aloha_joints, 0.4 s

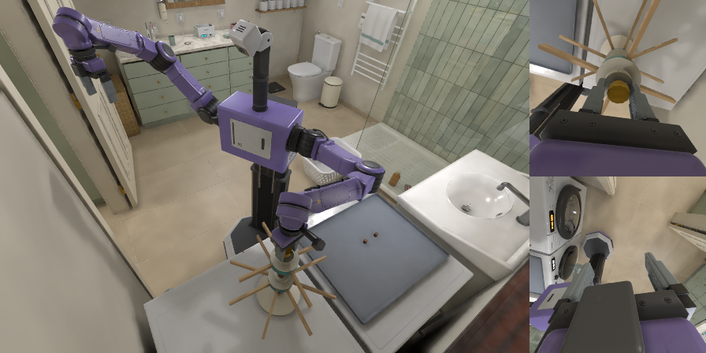R joints 169 37 27 63 67 159 114, 431 -413 580, 0 0 -100, 0 -100 0, 94. L joints 113 61 83 92 -33 -129 -36, 517 347 320, 0 1 -100, 92 -39 0, 43. Torso joints 824. Base. Camera 910 449 1022, -64 -31 -70, -46 88 4
[1.972, 1.073, 1.442, 1.599, -0.572, -2.249, -0.627, 0.46, 2.952, 0.645, 0.475, 1.098, 1.177, 2.772, 1.987, 1.00, 0.824, 0.000, 0.000, 0.000]

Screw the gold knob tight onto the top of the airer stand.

[2.144, 1.054, 1.221, 1.601, -0.570, -2.132, 0.357, 0.46, 2.952, 0.643, 0.473, 1.096, 1.177, 2.773, 1.984, 1.00, 0.823, 0.000, 0.000, 0.000]
